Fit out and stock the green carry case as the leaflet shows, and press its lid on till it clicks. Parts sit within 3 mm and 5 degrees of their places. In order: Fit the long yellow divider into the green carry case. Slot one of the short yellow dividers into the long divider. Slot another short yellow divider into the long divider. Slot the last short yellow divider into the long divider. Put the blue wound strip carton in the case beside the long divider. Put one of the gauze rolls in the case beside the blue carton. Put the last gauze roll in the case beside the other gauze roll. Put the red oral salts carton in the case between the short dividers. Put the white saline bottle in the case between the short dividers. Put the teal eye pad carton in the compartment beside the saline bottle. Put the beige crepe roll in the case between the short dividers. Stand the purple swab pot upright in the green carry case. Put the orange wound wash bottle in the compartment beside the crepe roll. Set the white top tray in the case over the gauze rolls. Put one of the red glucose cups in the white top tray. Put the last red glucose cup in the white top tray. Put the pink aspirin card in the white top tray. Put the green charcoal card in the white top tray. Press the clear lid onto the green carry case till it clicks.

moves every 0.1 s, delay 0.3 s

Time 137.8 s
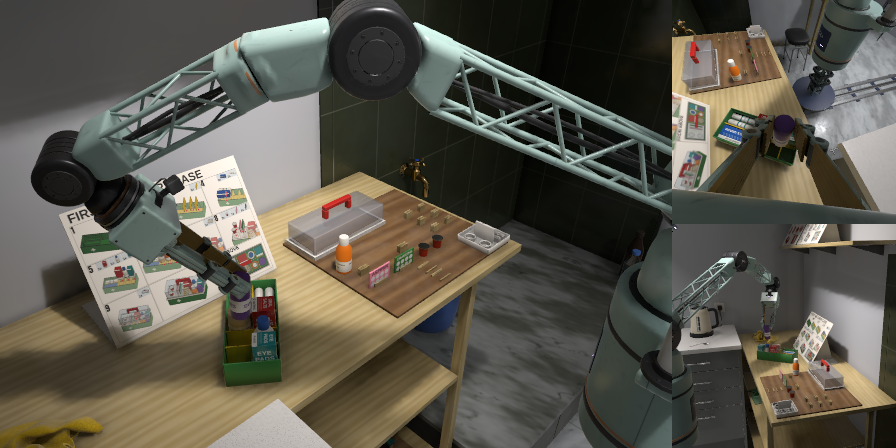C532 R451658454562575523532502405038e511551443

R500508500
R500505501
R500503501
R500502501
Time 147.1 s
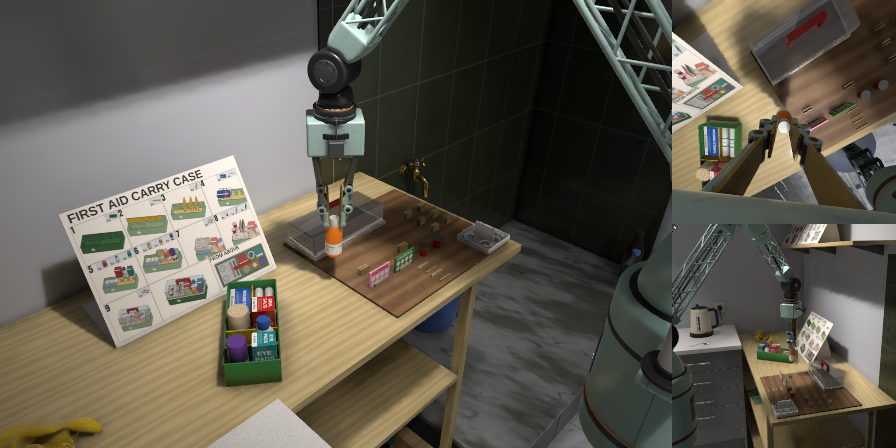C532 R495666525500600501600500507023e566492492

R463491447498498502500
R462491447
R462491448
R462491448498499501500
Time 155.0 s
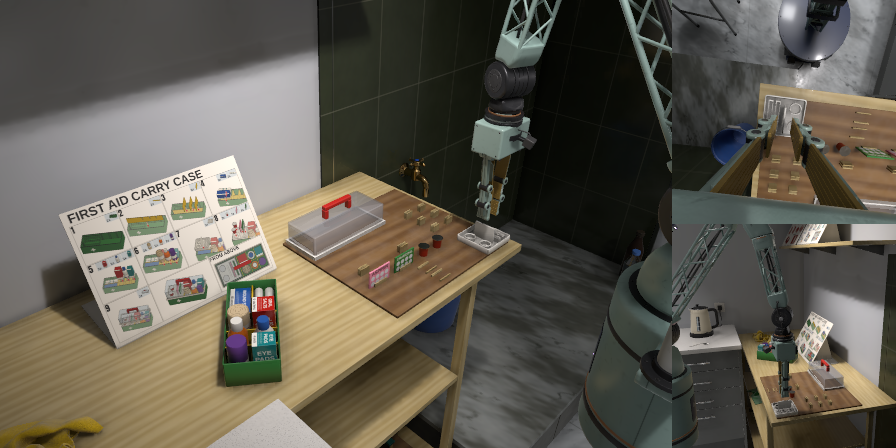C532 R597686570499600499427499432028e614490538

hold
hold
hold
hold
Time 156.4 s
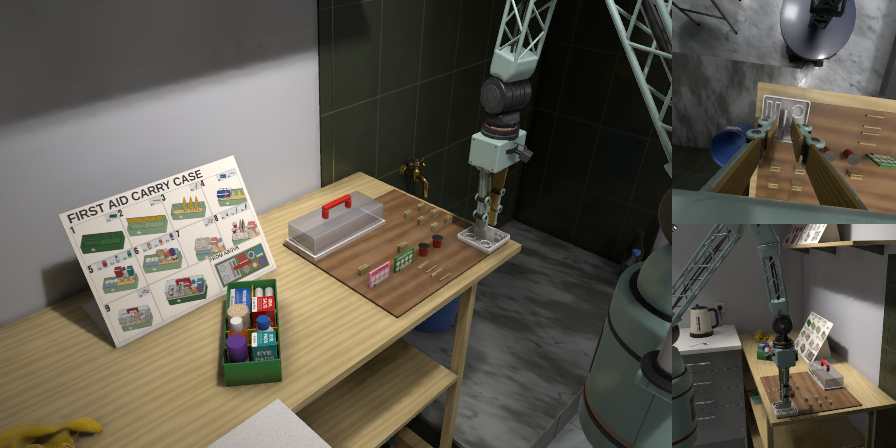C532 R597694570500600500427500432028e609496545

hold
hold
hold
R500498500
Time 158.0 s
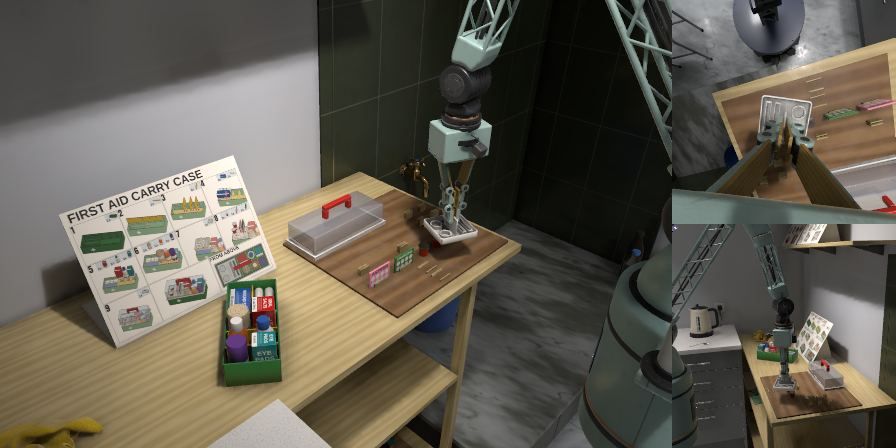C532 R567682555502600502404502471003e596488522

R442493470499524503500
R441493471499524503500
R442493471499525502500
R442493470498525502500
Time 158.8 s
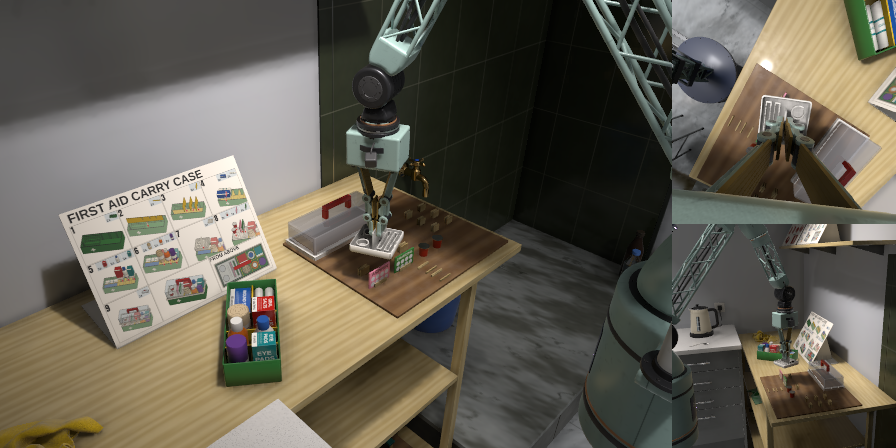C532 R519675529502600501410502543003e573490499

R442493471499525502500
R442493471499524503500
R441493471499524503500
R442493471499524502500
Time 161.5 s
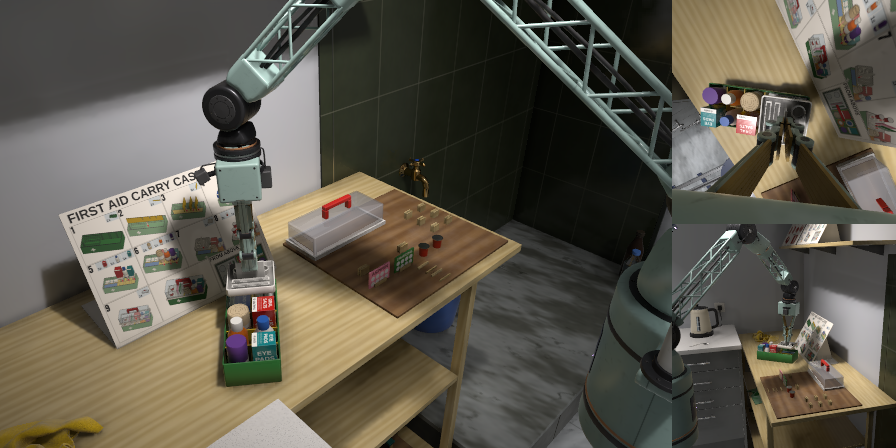C532 R452676494502600494487506599003e538514479

R500505502
R500503502
R500502502501500500500
R500503500503500501500
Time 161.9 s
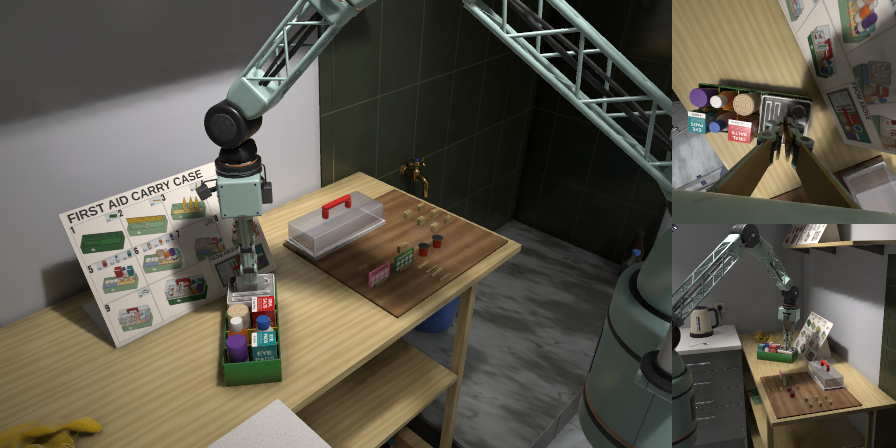C532 R452684495501600493487507599003e534519480

R500504499505500501500
R501504499505500500500
R500504499503500500500
R500505499501500500500
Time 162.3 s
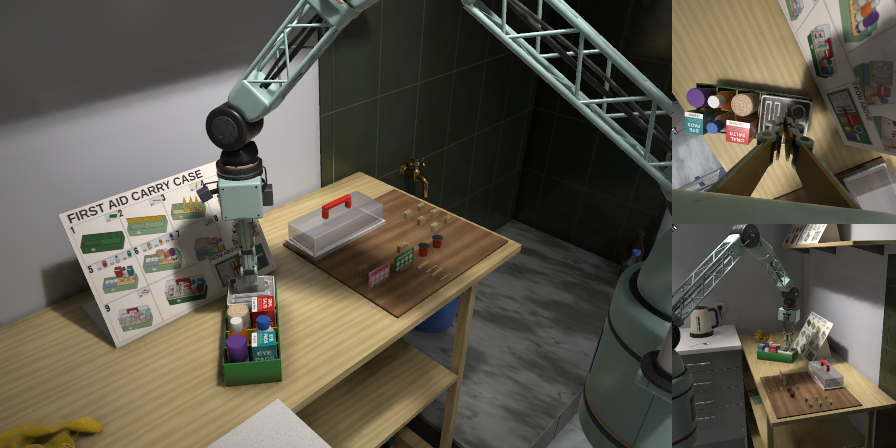C532 R452685495500600494487506599003e534519480

hold
hold
R500502501500500500510
R500502501500500500506
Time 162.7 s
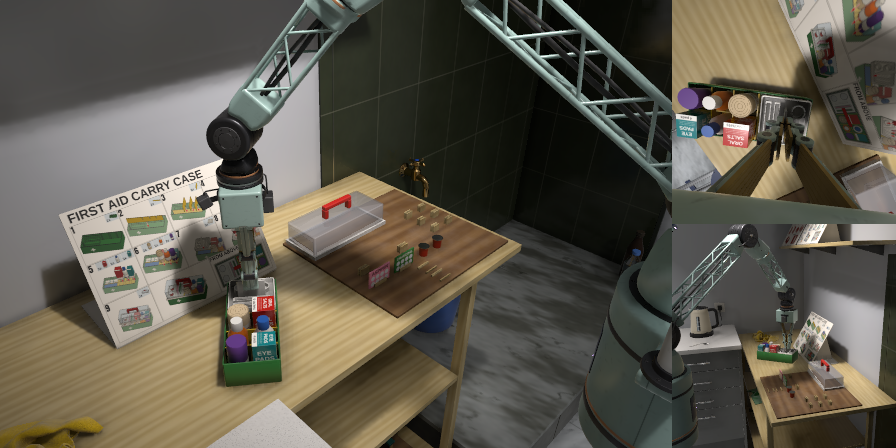C532 R452687494500600500487500599003e533519477

hold
hold
R500499500
R500490499
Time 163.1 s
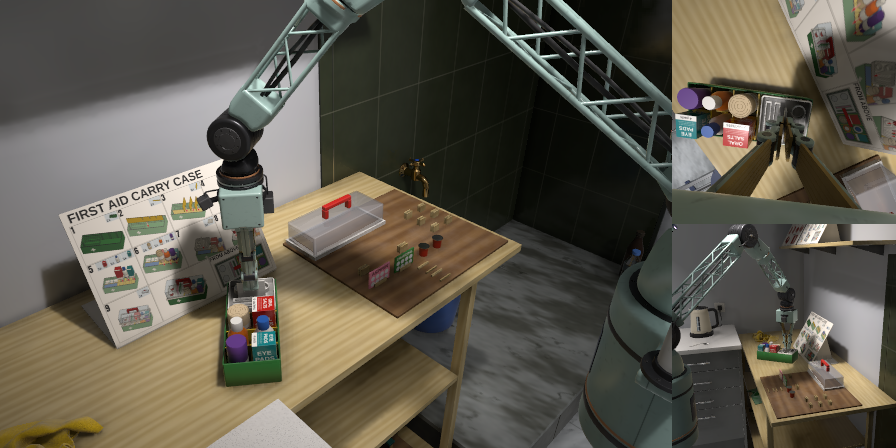C532 R452687494500600500487500599009e533519477

R502482500500500500540
R509475505500500500540
R518474511500500499540
R534480520500499499531
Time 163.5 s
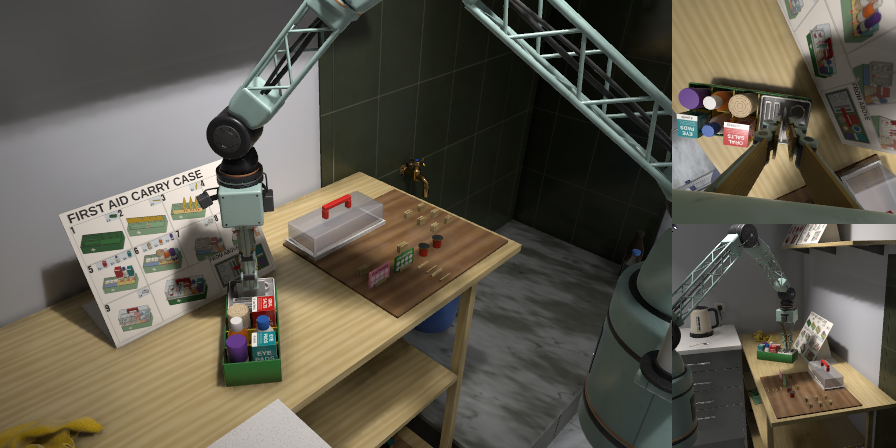C532 R452685494500600500487500599012e534518477

R547488528
R556495533500499500500
R557499533500498499500
R557500533
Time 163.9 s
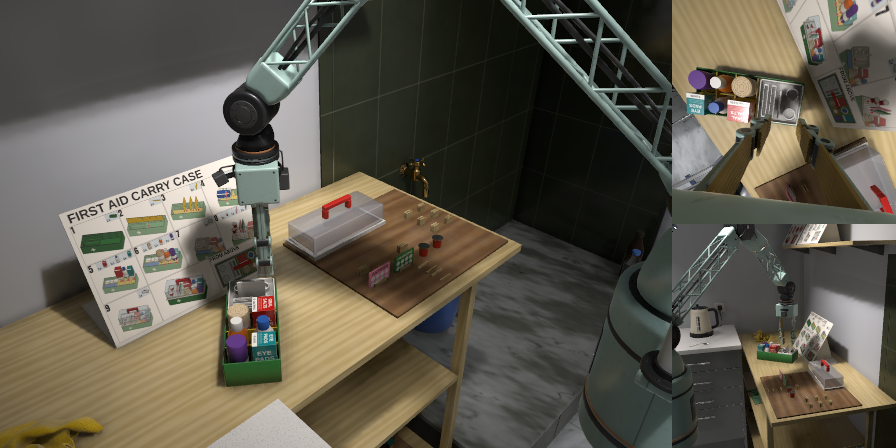C532 R463676500499600500486500599053e542509479

R557500534500498498500
R557500534
R558500534500499498500
R557500534501499497500
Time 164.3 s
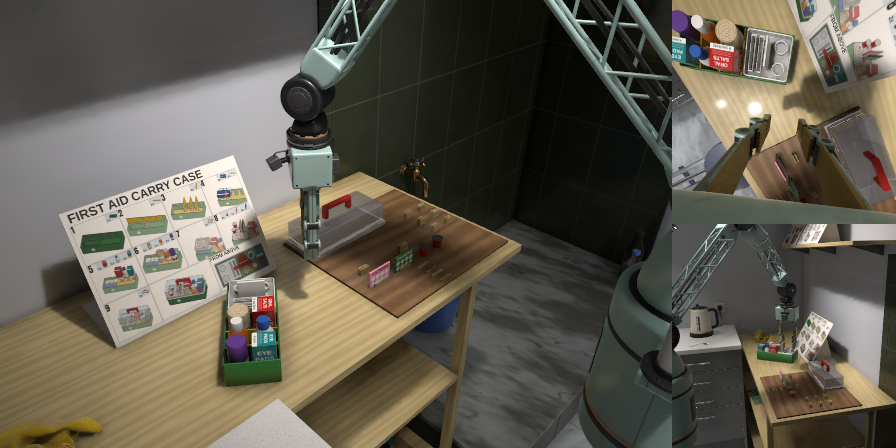C532 R484675513498600500484500599053e556499488

R557499534501498497500
R557500533
R558500533501499498500
R557500534501498498500
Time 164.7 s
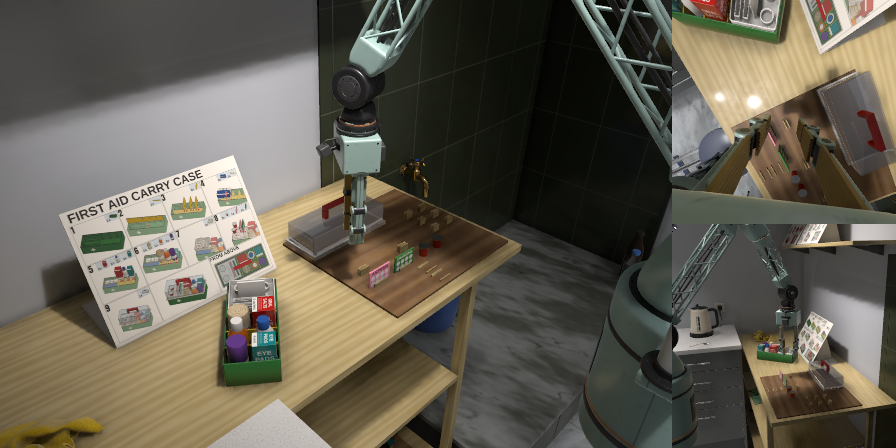C532 R511675530498600500482500598053e568493498

R557500534
R557501534
R557503533501499497500
R552509531501498497500
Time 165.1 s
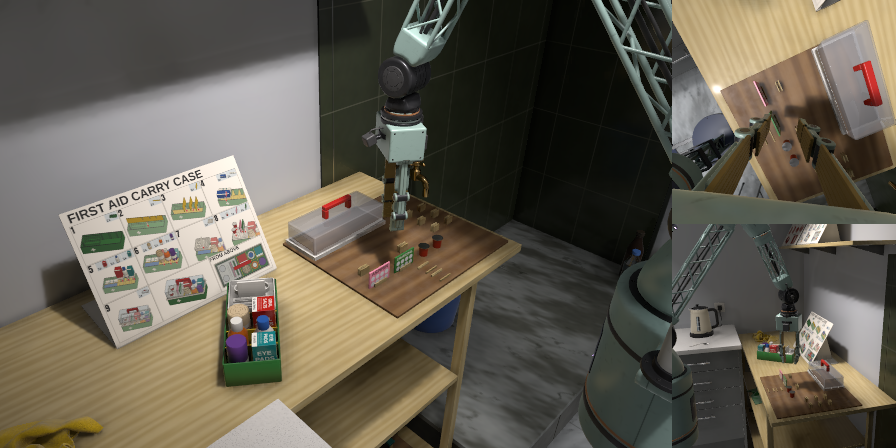C532 R535675544498600500479500598053e581488508

R545518528
R531528519501499498500
R517533510
R506527504
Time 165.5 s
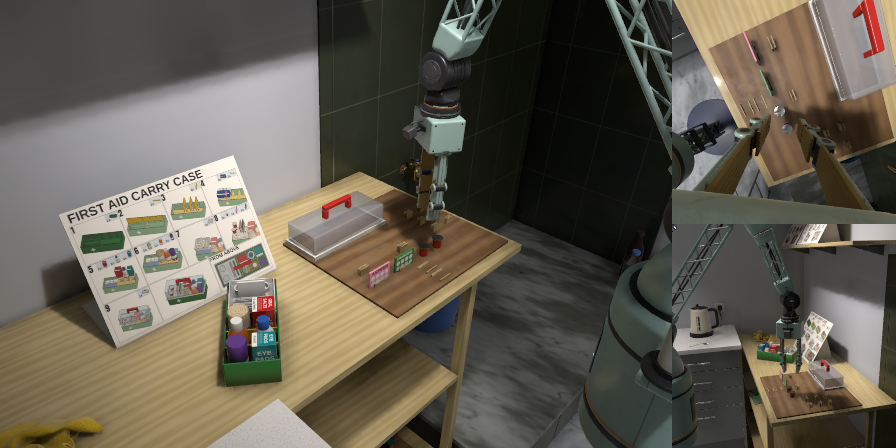C532 R558678558498600499477501597053e594487519

R501518501
R500509500
R500506500
R500503500
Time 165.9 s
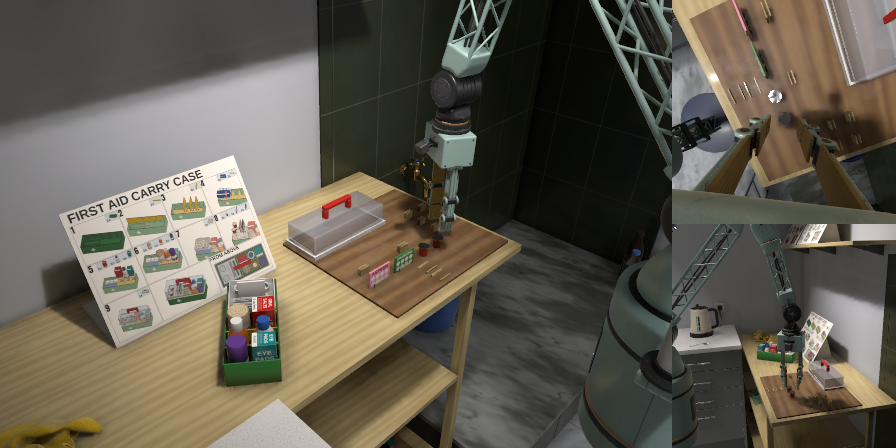C532 R565689562499600499476501597053e593494530

hold
R500501500
hold
hold
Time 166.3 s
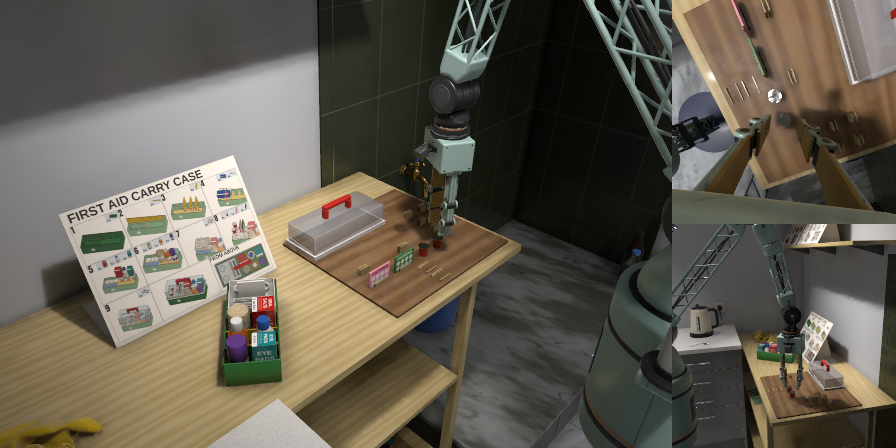C532 R565692562500600500476500597053e591496532

hold
hold
R500505501
R500511501
R499517501
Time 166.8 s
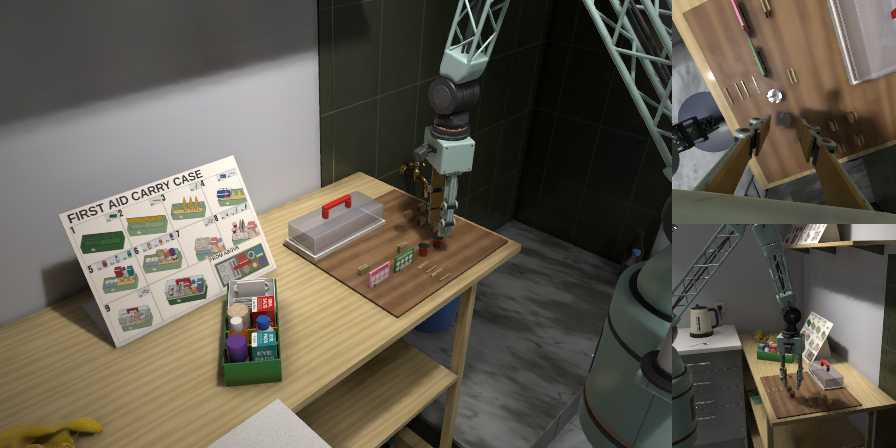C532 R565692562500600500476500597053e590496532

R499518501
R500515501
R500510500500500500471
hold
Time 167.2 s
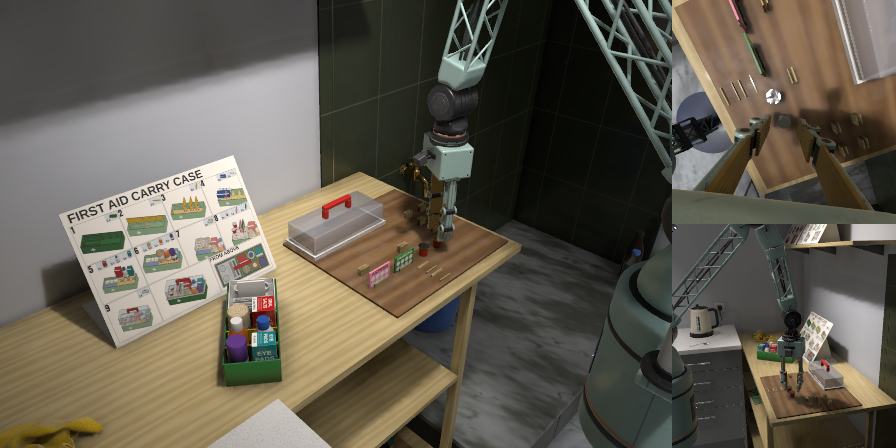C532 R565697563500600500476500597053e588499535

hold
hold
hold
hold
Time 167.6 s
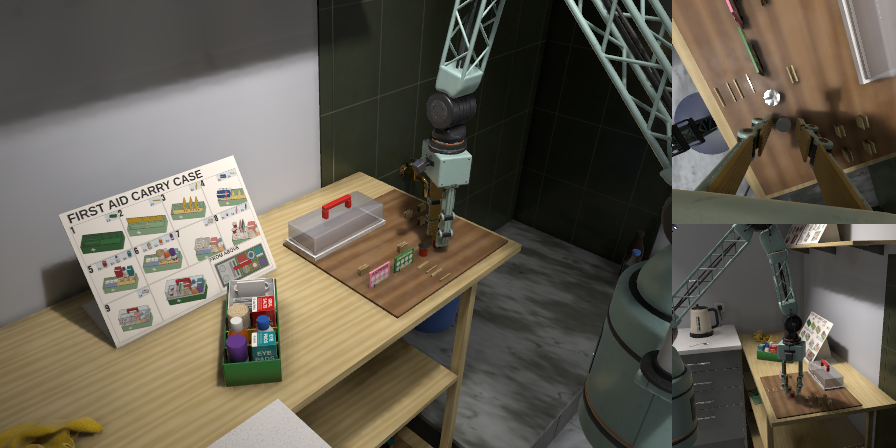C532 R564701563500600500476500597040e586503538

R500499500
R500492500500500500495
R499483499
R490473494500497500500
R479470488500493500500
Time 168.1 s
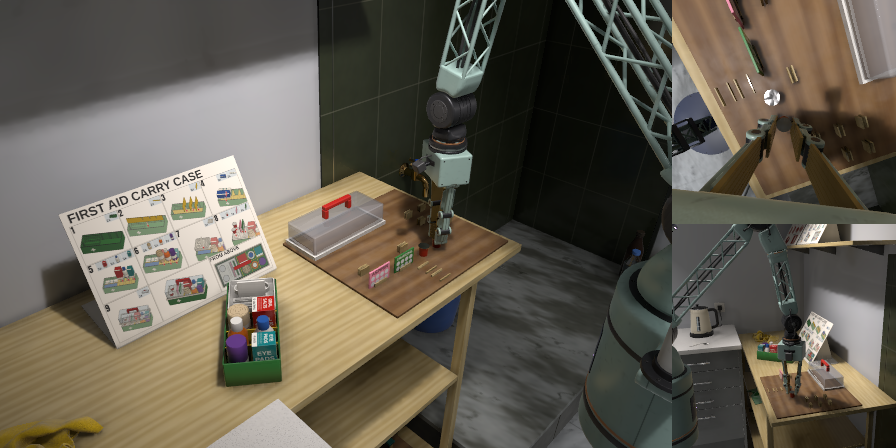C532 R564700563500600500476500597028e586503537

R463474480500489499500
R450482473500486499500
R443488469499484500500
R443490468499483501500
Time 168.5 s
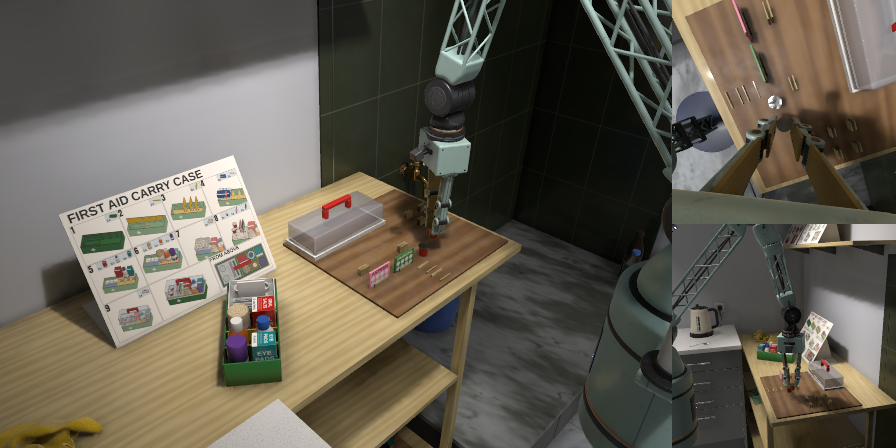C532 R562692561499600500473500596028e588495529

R443491468498483502500
R443491468498483502500
R443491469498483502500
R443491468498484502500
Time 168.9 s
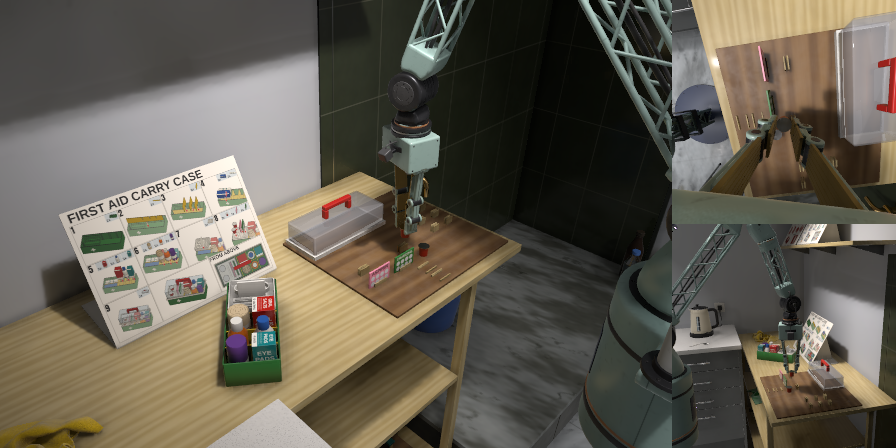C532 R538684548502600502451499587028e578493514

R442492468498484502500
R442491468499483502500
R443491469499483502500
R443491469499483502500
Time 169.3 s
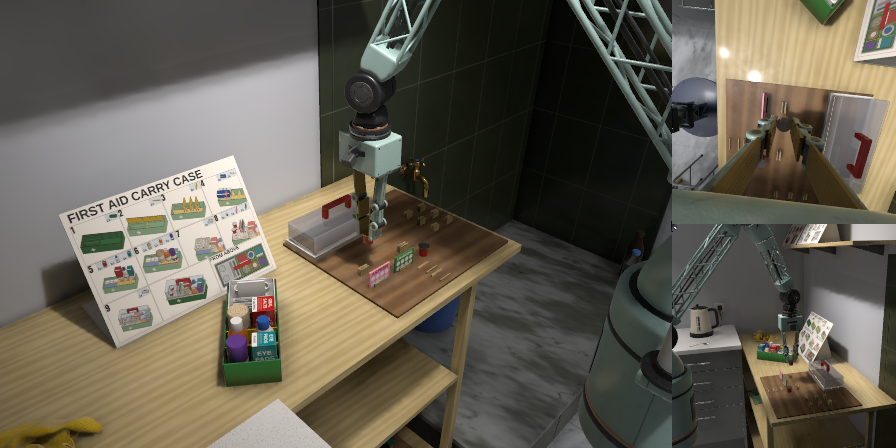C532 R515679534502600501431500573028e568495502

R443492469499484502500
R443492469499484502500
R444492469499484502500
R448494471499485502500
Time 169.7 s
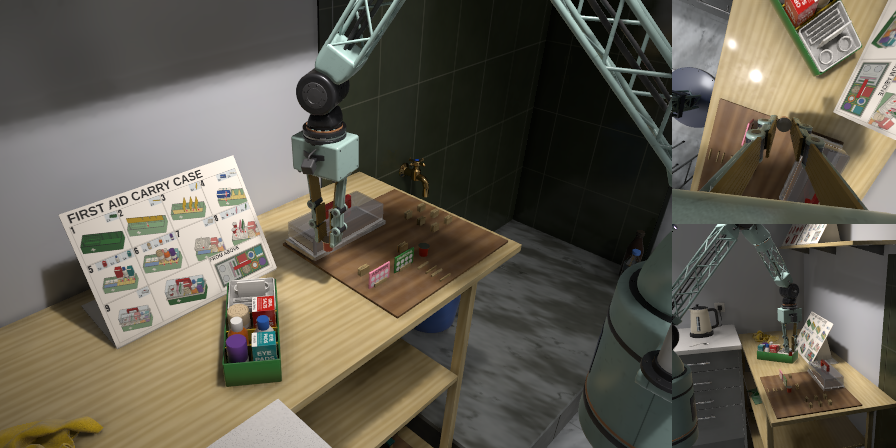C532 R490675520502600501415501553028e558499492

R456497476499487502500
R466501481498490502500
R478506489499494502500
R490508495499497502500
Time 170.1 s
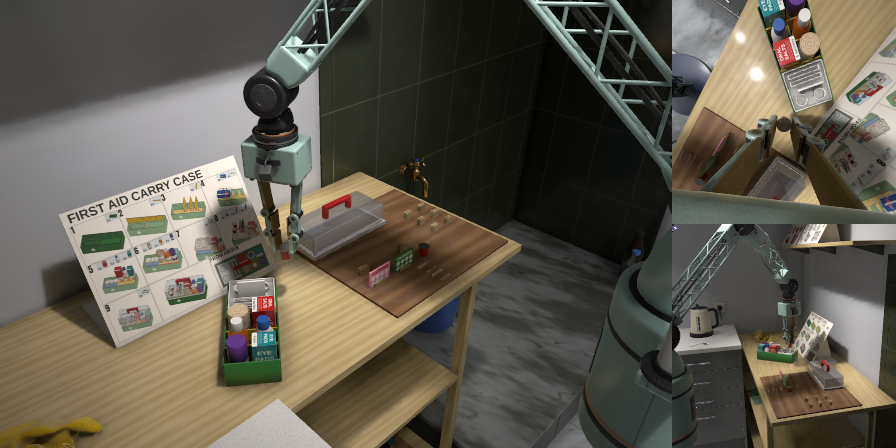C532 R467671507502600501405501532028e548505483

R497507499
R500505501
R500503500
R500502500
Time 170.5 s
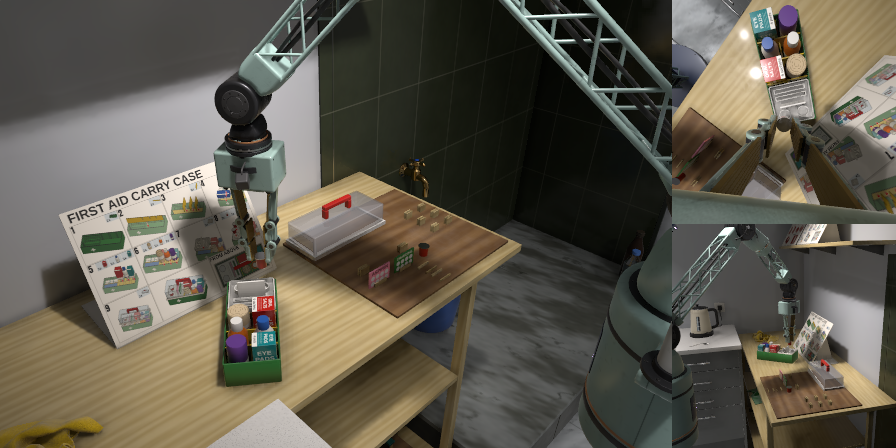C532 R457673501501600501402501522028e542510480

R500501500
hold
hold
hold
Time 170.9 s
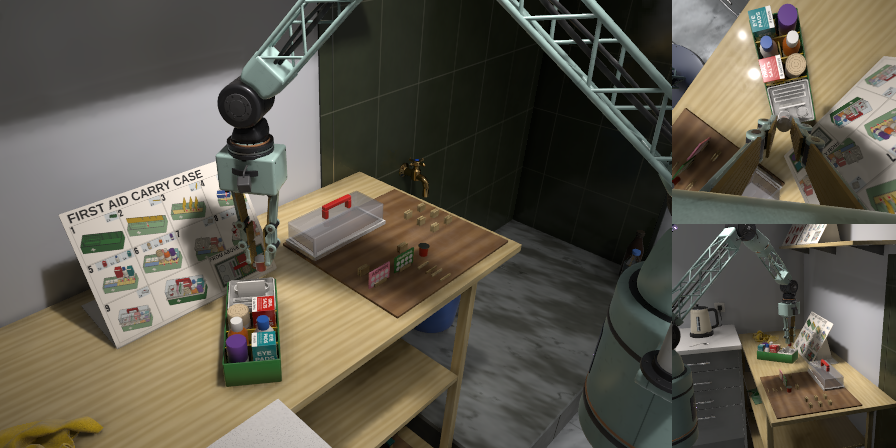C532 R457675501500600500402500522028e542510480

hold
R500505500
R499511500
R499516500
R500518500
R501521500
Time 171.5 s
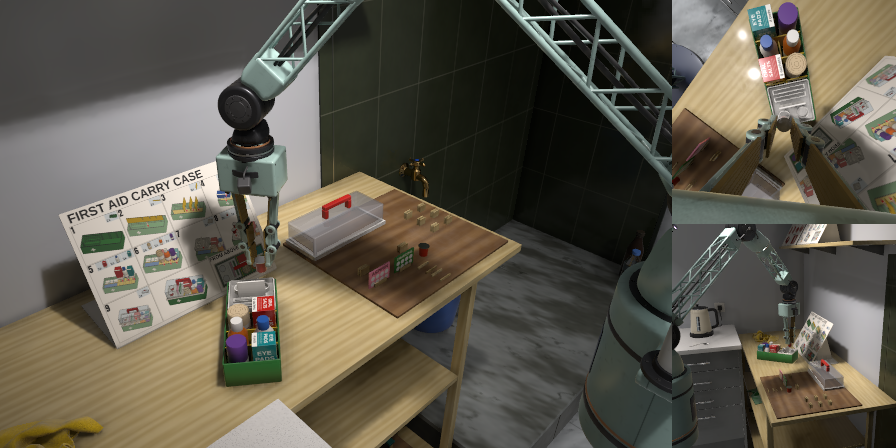C532 R457675501500600500402500522028e541511480

R500523500
R500519500
R500513500
hold
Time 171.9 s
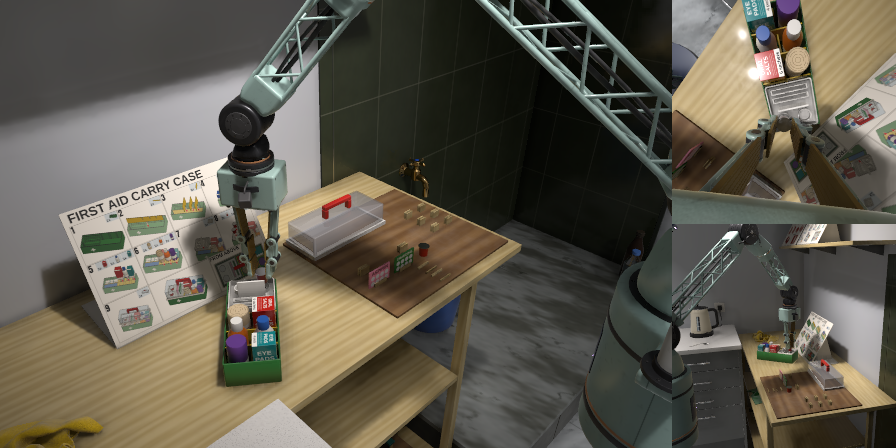C532 R457683501500600500402500522028e538515481

hold
R500501500500500500510
R500501500500500500509
hold
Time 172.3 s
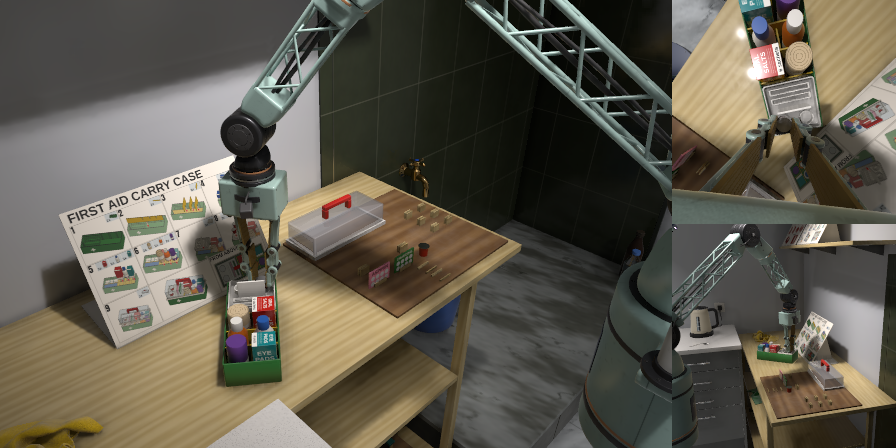C532 R457689502500600500402500522028e535518482

hold
R500498500
R500492500
R502485501500500500516
R508481504500499499500
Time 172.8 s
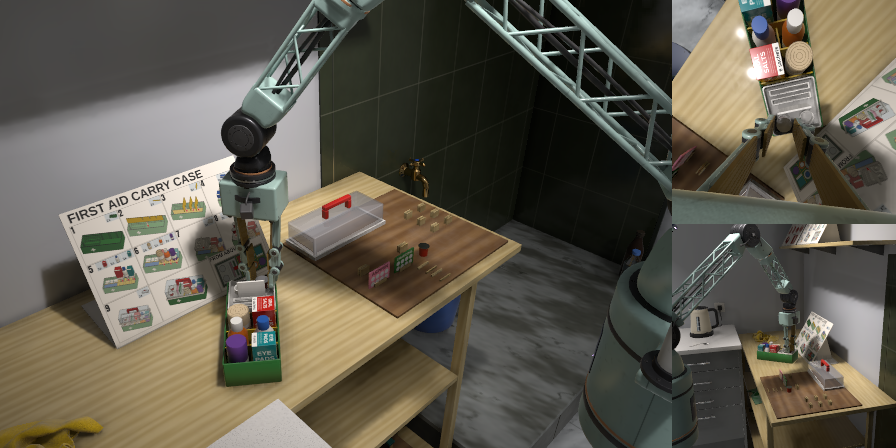C532 R457689502500600500402500522037e535518482

R517484508500498499500
R533490517500497500500
R548496525500496500500
R557500530500496500500
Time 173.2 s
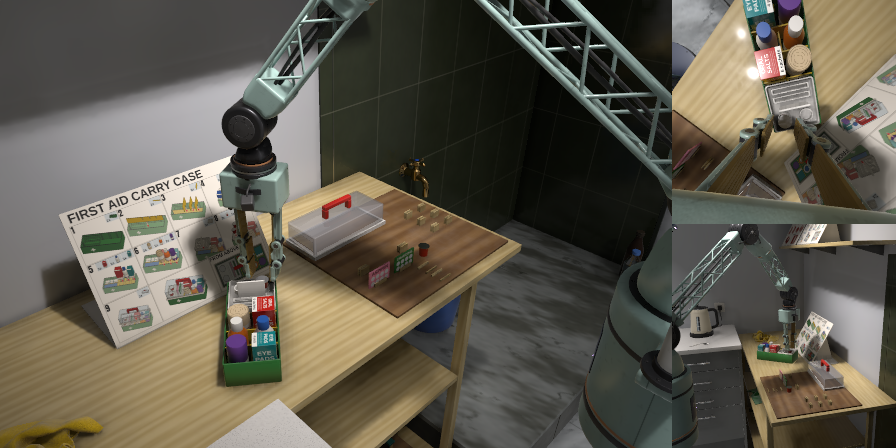C532 R458685502500600500402499522042e538514482

R559503530500496499500
R560503530500495498500
R559503531500495498500
R559503531500495498500
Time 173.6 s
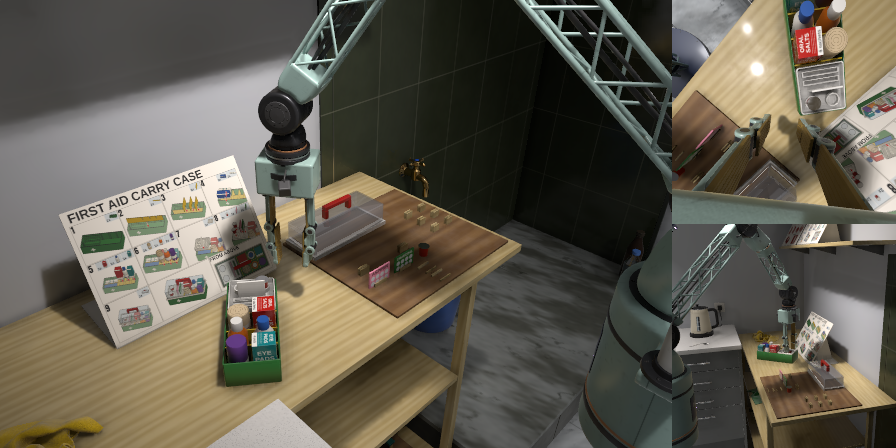C532 R474681510499600500401499517053e549505488

R559504531500495498500
R559504530500495498500
R560504530501496497500
R559504530501496497500
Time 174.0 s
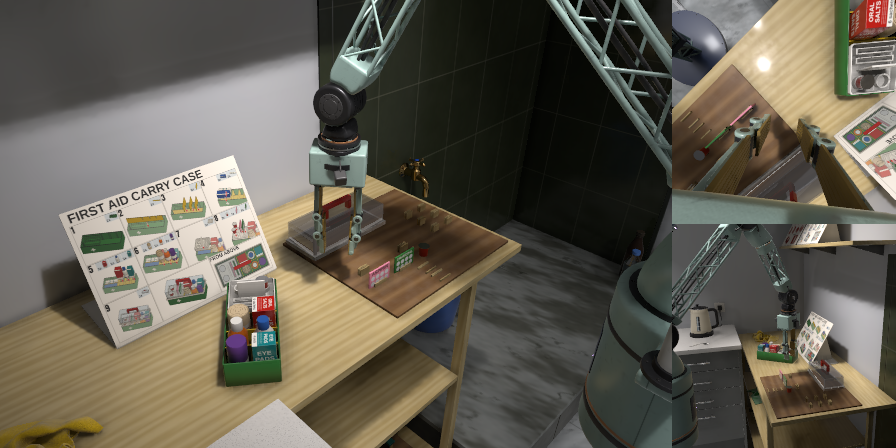C532 R502683525498600500400498509053e561499498

R558504530501495497500
R557504530501495498500
R554505527501496498500
R545507523501497498500
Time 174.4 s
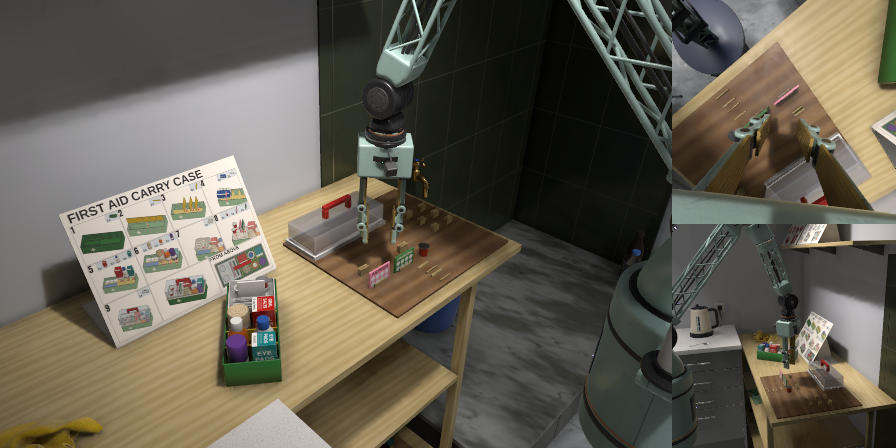C532 R527684538498600500400498502053e573494509

R533509517501497497500
R519511510
R508511504
R501509501
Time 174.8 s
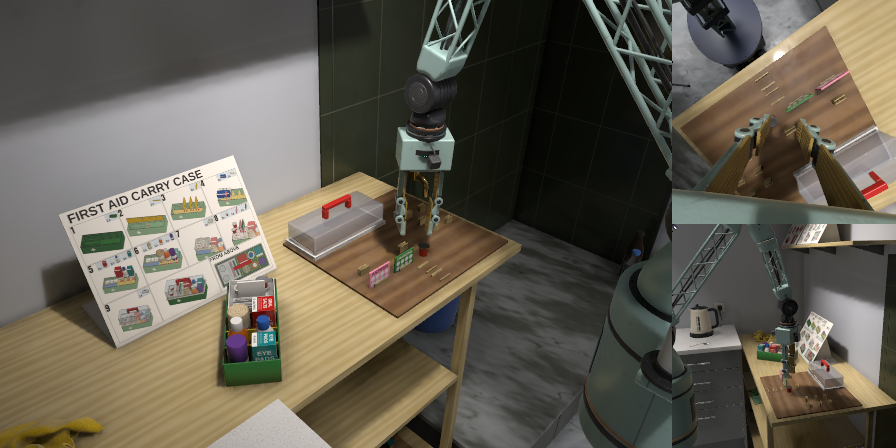C532 R549687550497600500400497495053e584493520

R500505500
R500502500
R500501500
R499501500500500500500
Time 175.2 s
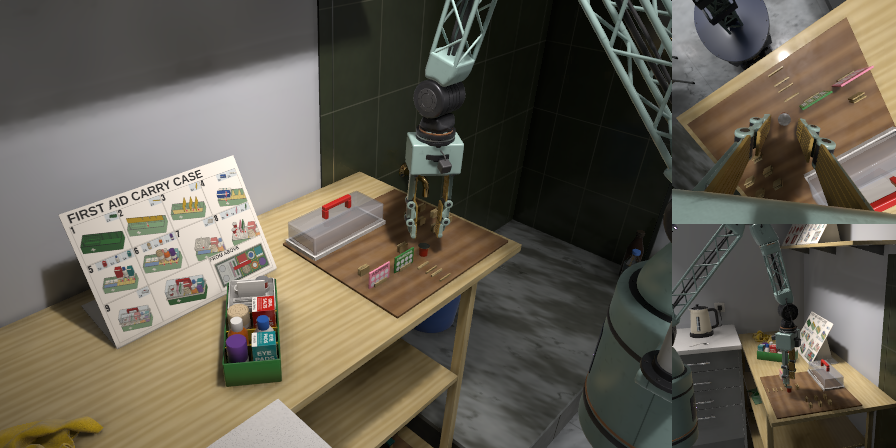C532 R554691553499600500400499494053e584495525

hold
hold
hold
hold
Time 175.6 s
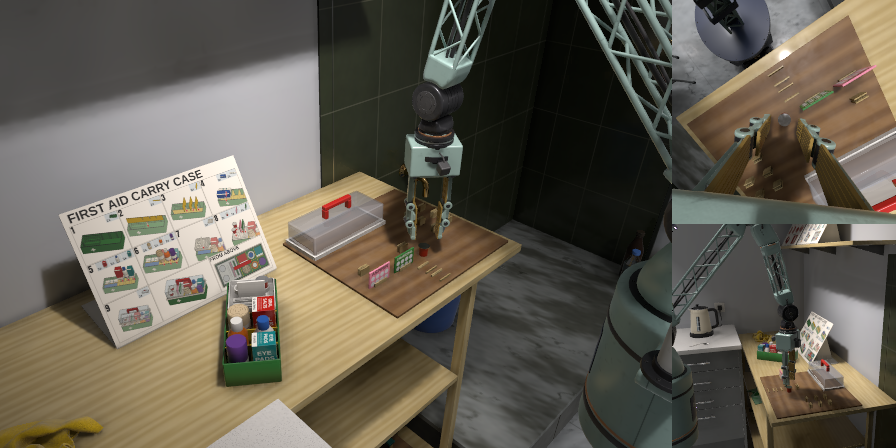C532 R554691553500600500400500494053e583496525

R500506500
R500512500
R500517501
R500518500
R500515500
R500510500500500500471
